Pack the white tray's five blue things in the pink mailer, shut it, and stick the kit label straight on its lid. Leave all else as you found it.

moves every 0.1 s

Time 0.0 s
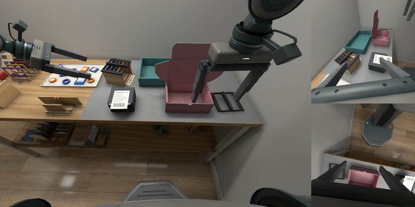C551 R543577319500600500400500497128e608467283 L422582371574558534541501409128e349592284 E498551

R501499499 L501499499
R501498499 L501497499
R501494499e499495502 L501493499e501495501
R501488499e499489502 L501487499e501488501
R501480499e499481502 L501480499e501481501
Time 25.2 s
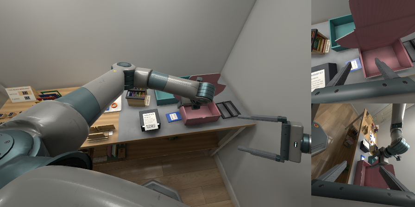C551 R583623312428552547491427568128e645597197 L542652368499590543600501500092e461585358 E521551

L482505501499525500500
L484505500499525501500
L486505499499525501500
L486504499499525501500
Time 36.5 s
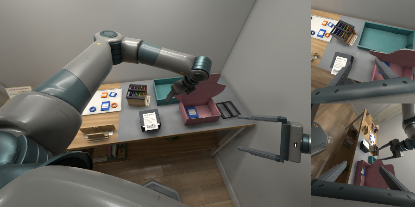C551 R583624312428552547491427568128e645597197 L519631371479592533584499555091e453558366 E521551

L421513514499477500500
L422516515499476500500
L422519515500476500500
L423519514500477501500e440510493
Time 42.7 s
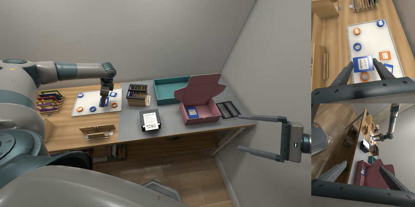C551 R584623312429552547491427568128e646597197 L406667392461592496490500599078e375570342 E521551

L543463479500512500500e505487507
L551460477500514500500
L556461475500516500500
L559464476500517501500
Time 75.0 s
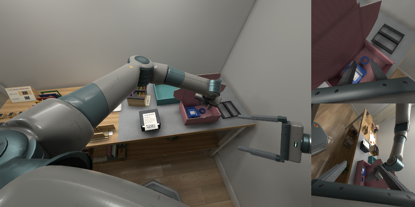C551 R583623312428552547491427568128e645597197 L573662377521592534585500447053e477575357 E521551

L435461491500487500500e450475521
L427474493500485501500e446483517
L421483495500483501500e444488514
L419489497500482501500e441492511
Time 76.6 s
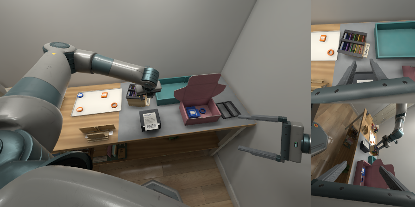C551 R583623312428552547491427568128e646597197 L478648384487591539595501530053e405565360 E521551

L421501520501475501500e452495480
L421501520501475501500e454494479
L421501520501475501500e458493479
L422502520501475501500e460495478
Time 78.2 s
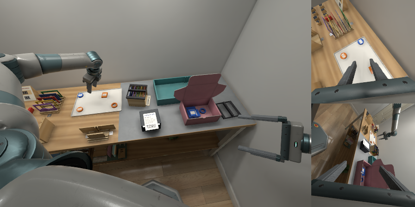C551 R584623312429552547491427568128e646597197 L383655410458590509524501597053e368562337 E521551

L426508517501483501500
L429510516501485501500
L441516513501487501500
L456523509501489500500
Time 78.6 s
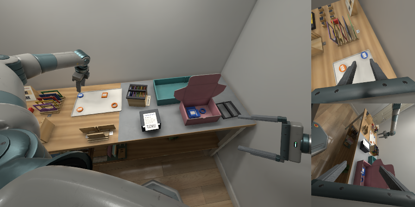C551 R584624312429552547491427568128e646598197 L361658415457590502507501600053e369564338 E521551

L474520505
L488512502
hold
L500500499501500501500
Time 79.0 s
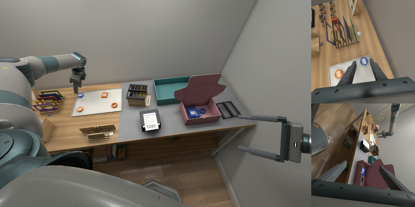C551 R584624312429552547491427568128e646598196 L354664417457590499501501600053e372568340 E521551

hold
hold
hold
hold
hold
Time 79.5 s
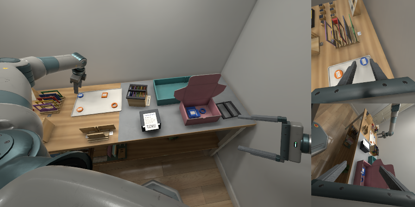C551 R584624312429552547491427568128e646598197 L354664417456590500501500600053e372568340 E521551

L501498498
L502498498
hold
hold
hold
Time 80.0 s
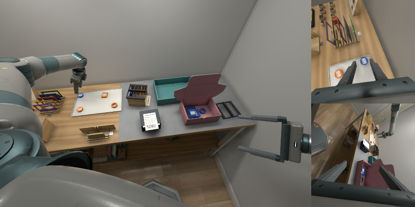C551 R584624312429552547491427568128e646598197 L355664417456590500501500600053e372568340 E521551

L498511499
L495523500
L493533500
L493535500
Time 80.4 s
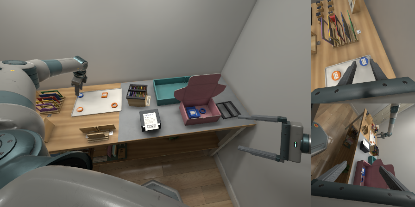C551 R584624312429552547491427568128e646598197 L353671417456590500501501600053e374571341 E521551

L494531499
L495524499
L497515499
L498507499
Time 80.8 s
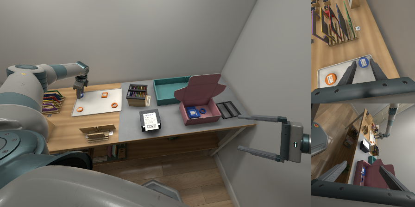C551 R584624312429552547491427568128e646598197 L351679417456590500501500600053e378576342 E521551

hold
hold
hold
L500498499500500500482
hold
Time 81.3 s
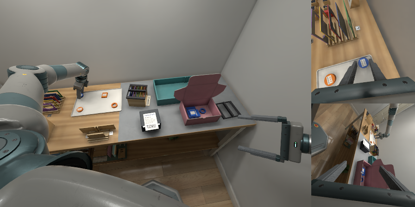C551 R584624312429552547491427568128e646598197 L351679417456590500501500600039e378577342 E521551

hold
hold
L501496499500500500495
L501490499
L500480499
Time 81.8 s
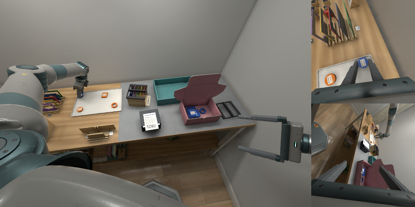C551 R584624312429552547491427568128e646598197 L351678417456590500501501600039e378576342 E521551

L500468498
L500466498
L500474498
hold
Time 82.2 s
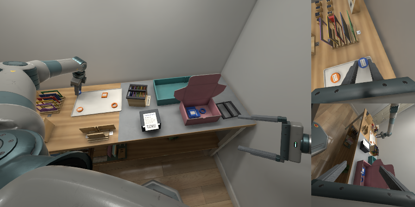C551 R584624312429552547491427568128e646598197 L351669417456590500501500600039e374571341 E521551

hold
hold
hold
hold
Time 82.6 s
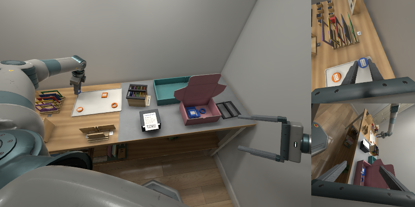C551 R584624312429552547491427568128e646598197 L351668417456590500501501600039e374571340 E521551

L516494493501503500500
L533489488501506500500e488487493
L551484482500510500500e484483489
L561481478500512500500e486483491
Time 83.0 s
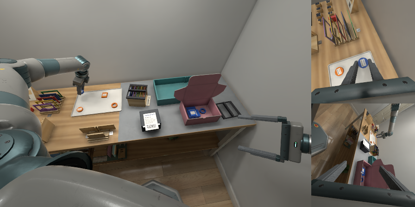C551 R584623312429552547491427568128e646597197 L361665414456590504508500600039e370567338 E521551

L567480476499514499500
L570479475499516499500
L570479475499517499500
L570479476500518500500
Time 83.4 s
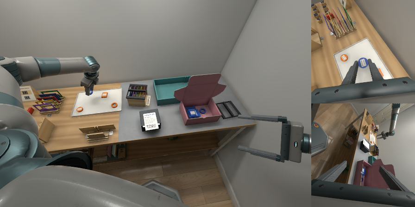C551 R584623312428552547491427568128e646597197 L383659407458590511524500597039e366563336 E521551

L570480476500519500500
L571481476499520500500e509496509
L571482477499521500500e512496512
L572483478499521500500e517497516
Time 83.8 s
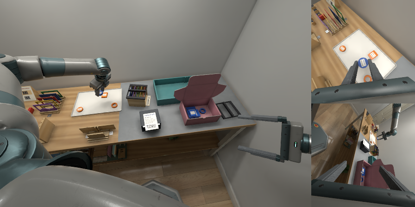C551 R584624312429552547491427568128e646598197 L404654400460590520545500589039e368562337 E521551

L572486478500522500500e519501517
L573486478500522500500e522502519
L573488478500523499500e526502521
L574489478499523499500
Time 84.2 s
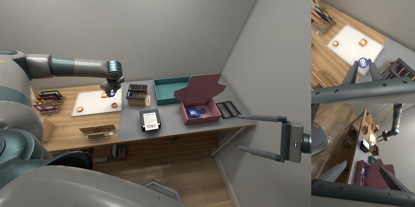C551 R584623312429552547491427568128e646597197 L427649393466590529565500576039e374562343 E521551

L574491479499523500500
L575493479499523500500
L575494480500524500500e541505526
L575496480500524500500e545505526
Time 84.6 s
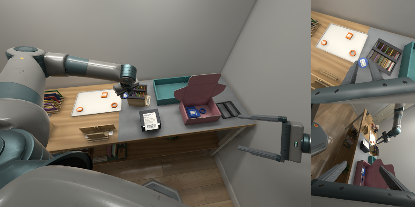C551 R584623312429552547491427568128e646597197 L450647387474590536582501557039e385564350 E521551

L575497481500524499500e548504525
L576498481500524499500e550504524
L576499482500524499500
L577499483500525499500
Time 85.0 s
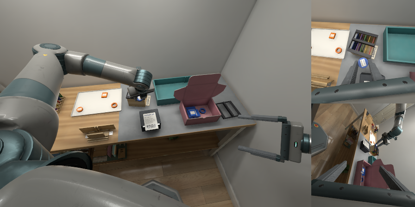C551 R583623312429552547491427568128e646597197 L474647381485590541594500534039e400565358 E521551

L577500485500524500500
L577500487500524500500e558505516
L578500488500523500500e559501515
L578500490500523499500
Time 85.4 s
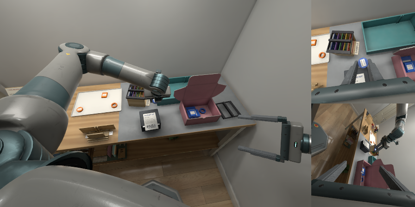C551 R583624312429552547491427568128e646597197 L498647377495590544600501510039e418567363 E521551

L578501492500523499500
L577501493500522499500
L577502495500522499500e558502503
L577502496500521499500e558500501
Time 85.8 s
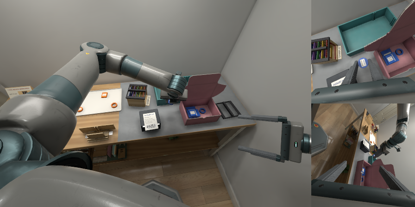C551 R583623312428552547491427568128e646597197 L522648375506590543599501486039e436568365 E521551

L578502498500520499500e558499499
L577502500500520499500e557501496
L577503500500519499500e556501494
L576503501501518499500
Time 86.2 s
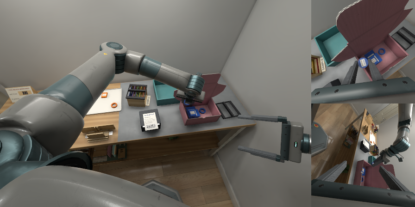C551 R583624312428552547491427568128e645597197 L547649375514590541594501465039e454567364 E521551

L576503501501517499500
L573503501501515499500
L564508502500513499500
L551511503500511499500
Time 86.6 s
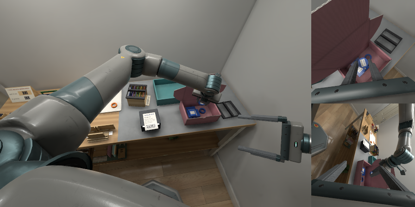C551 R583623312428552547491427568128e645597197 L569651375521590538587501451039e471569360 E521551

L532510502
L516506501
hold
L500500500
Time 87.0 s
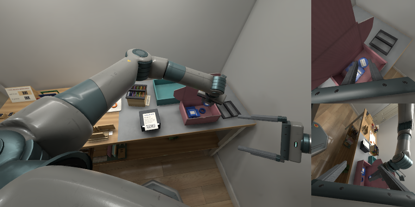C551 R583623312428552547491427568128e645597197 L575654375523590537584500446039e477571358 E521551

hold
hold
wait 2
L497499500
hold
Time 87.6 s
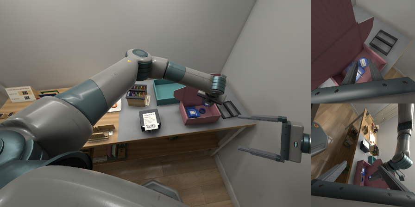C551 R583623312428552547491427568128e645597197 L575654376523590537585500447039e477571358 E521551

L497499500
hold
hold
L500512502
L501525505
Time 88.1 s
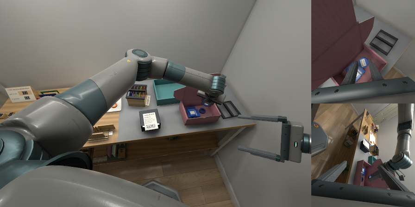C551 R583623312428552547491427568128e645597197 L575654376523590537585500447039e477571358 E521551

L503539507e510522490
L504543508
L504542508
L504537507
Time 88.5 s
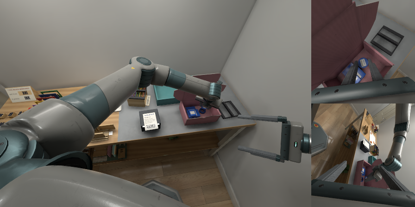C551 R583623312428552547491427568128e645597197 L577667378523590537585500447039e480578354 E521551

L502530505
L501523504
L500514502
L500507501500501499511
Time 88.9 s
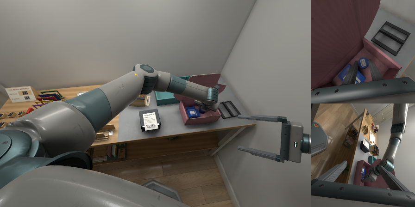C551 R583623312428552547491427568128e645597197 L578676380523590537585500447039e482584352 E521551

hold
hold
L498499500501500500500
hold
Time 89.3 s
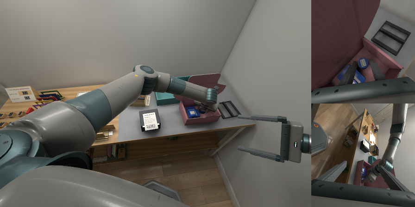C551 R583623312428552547491427568128e645597197 L578677380524590537584500446050e482585352 E521551

hold
hold
R501499515498501497460 L497484496
R504498531495502494460 L495469493
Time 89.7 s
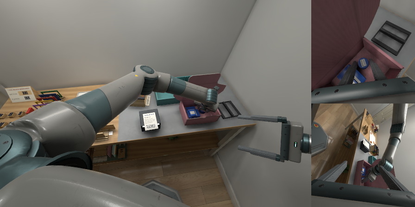C551 R583624312429552547491427568111e645598198 L577676380524590537584500446050e482584352 E521551

R507498550491504490460e496518569 L492451490499501500500
R509498561488505487460 L488443487499502501500
R510499567485506484464 L481440483497508503500e480458519
R512498568484507482500 L473442478496513506484
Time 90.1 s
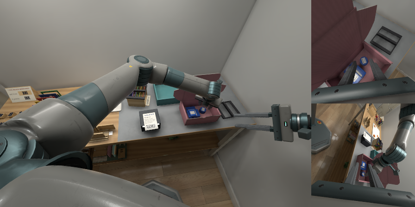C551 R586624329437565542486437576035e644602220 L575661376524590536583500444050e477575357 E521551

R512498565483507481500 L464448477495518508500
R512497563483507480500 L458455478494520509500
R512497561483507480500 L455461481493522510500
R512497560483508480500 L454464484493522510500
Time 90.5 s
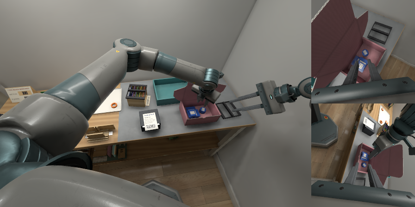C551 R590624349454583532481456588035e640597250 L563646370522594527570504429034e466562362 E521551

R512497559483508480500 L455466487493522510500
R513497560484508481500 L456466490493522510500
R513496562484507481500 L456467497493523510500
R513496563484507481500 L456468505493522509500
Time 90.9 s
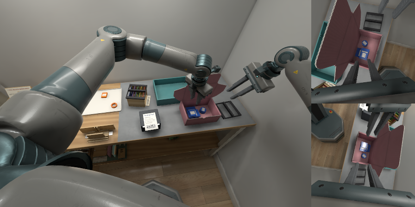C551 R595623368474595518482477595035e631586277 L550636367517597516551505414034e455553365 E521551

R511495559486506483500 L459472512494521509500
R509495553488505485500 L463475518495518508500
R506497546490504488500 L466478522495517507500
R499502539493503490500 L466478529495517507500
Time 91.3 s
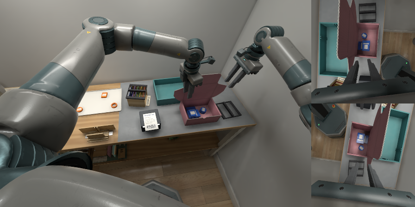C551 R599622386490599504485494599035e614571299 L539628372511599507531503405034e447547366 E521551

R492507531495502492500 L469480535495517507500
R491507519 L480489537496514506500
L492497532497510505500e512498499
R498503501 L500501520499506503500e514500499
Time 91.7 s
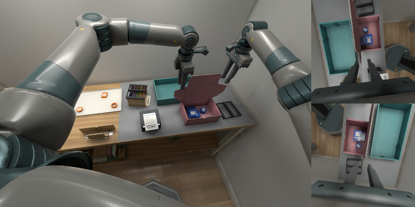C551 R597623394497600499487501599035e600564309 L531624383505600501516500401034e445545365 E521551

L503501509
hold
hold
hold
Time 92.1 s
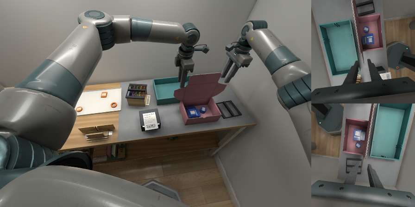C551 R597623394497600500486500599035e600564309 L532623385504600500513500401034e446543366 E521551

hold
hold
hold
L502499499
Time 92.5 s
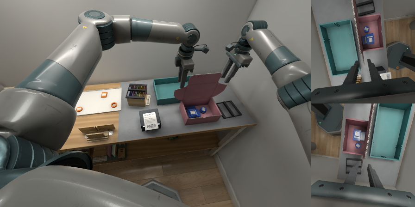C551 R597623394497600500486500599035e600564309 L532623386504600501513500401034e447543365 E521551

R499499497 L502499498
hold
hold
hold
R500508498 L501508499
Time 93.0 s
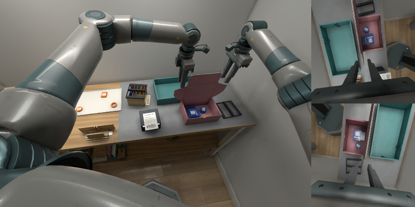C551 R597623394497600500486500599035e600564309 L532623385504600501513500401034e447543365 E521551

R501518498 L501518499
R501527498 L501527500
R500531498 L501531500
R499530498 L501530500
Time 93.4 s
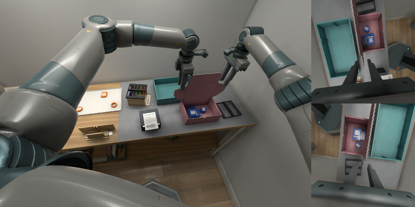C551 R597630394497600499486500599035e599567309 L533630386504600500513500401034e448547366 E521551

R498526497 L501526499
R498517497 L500517498
L500509498
R499502498
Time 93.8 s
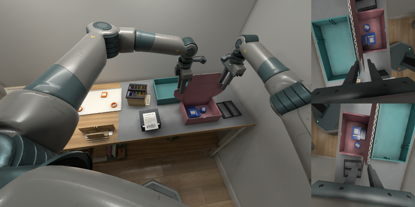C551 R597637394497600499486500599035e599571308 L533637385504600500513500401034e449551365 E521551

hold
hold
R499499498500501500466 L500499499500500500466
hold
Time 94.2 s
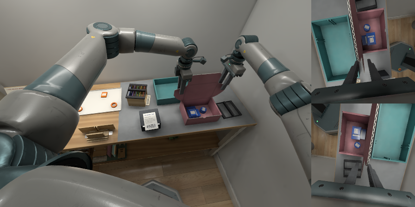C551 R597637394497600500487500599020e599571308 L533637386504600501513500401023e449552365 E521551

hold
hold
R500498498500501500500 L499499499500499500500
R500498496500507500500 L500499497500492500500
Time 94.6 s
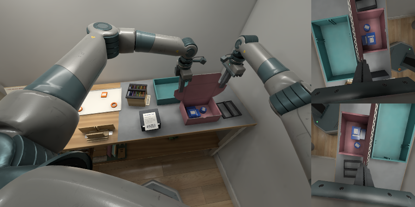C551 R597637394497600499488500599002e599571308 L533637386504600500513500401002e449552365 E521551

R500498494500515500500 L500499495500485500500
R500498492500521500500 L501498493500479500500
R499498491500524500500 L501498492500476500500
R499499490500525501500 L502499492500475500500
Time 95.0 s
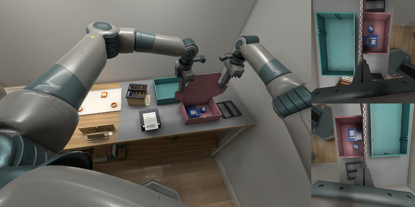C551 R597637392497600500509500600002e601572307 L533637384504600501534500406002e449551365 E521551

R499499490500525501500 L503499492500474500500
R498499491500526500500 L503499493500474500500
R498498491500526500500 L503499493500474500500
R497498492500526500500 L504499493500475500500
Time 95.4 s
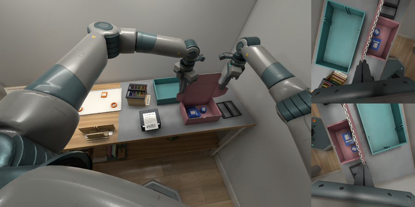C551 R596637390497600501535500594002e604575304 L534637382503600502559500419002e450551365 E521551

R496499492500525500500 L504499493500475500500
R496499492500525500500e500509497 L504499493500475500500
R496499492500525500500e499510497 L505499494500474500500e510498499
R495499493500526500500 L505499495500474500500
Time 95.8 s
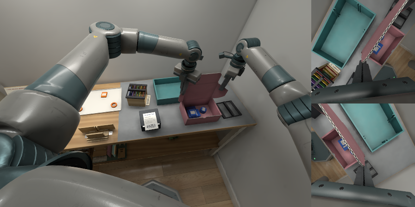C551 R595637388497600502559500581002e606578302 L536637380502600503578500438002e451551365 E521551

R495498493500526500500 L506499495500474500500
R494498494500526500500 L506499495500475500500
R494498494500525500500 L506499496500475500500
R493499494500525500500 L506499496500475500500
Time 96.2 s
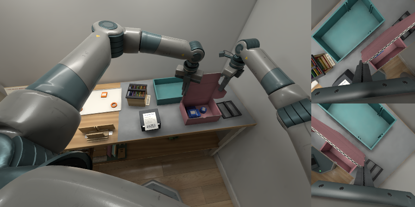C551 R594637387498600503579500561002e607580301 L538637379502600503592500461002e454550365 E521551

R493499494500525500500 L506499497500475500500
R493499495500525500500 L506499497500475500500
R493499495501525500500 L507499497500475500500
R493499495502525501500 L507499497502475500500
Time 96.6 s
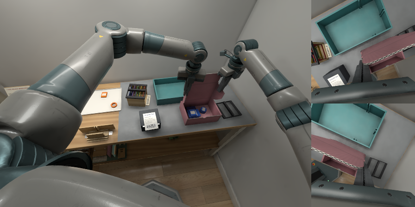C551 R592637386499600503593500538002e607582300 L540637379500600504599500487002e457551365 E521551

R493500493504525501500 L507500495504475500500
R494502490509522502500e512525481 L506502492509478500500
R496504486514518503500 L506504488513481501500
R498506483519513504500 L506506484518487501500
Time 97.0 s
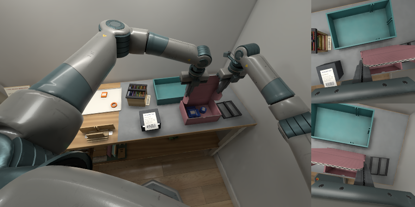C551 R591638383498599513599499515002e611589295 L542638377498599514599500511002e460550364 E521551

R500508481521508505500 L505508481521492502500
R501510481524504505500 L503510480523497503500
R501512481524501504500e522528459 L502512481524499503500e534498491
R501513482525500504500e524540438 L502513482524500503500
